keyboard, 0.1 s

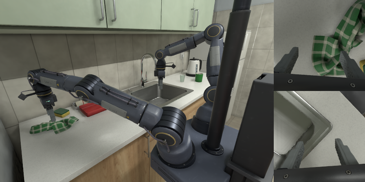R 159 318 920, 0 100 0, -5 0 -100, 60. L -479 369 632, 0 100 1, -67 0 74, 80. Base. Camera 480, -1 36 93, 100 4 0

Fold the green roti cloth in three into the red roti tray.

L> d1 f13 w3 k1 e1 x21
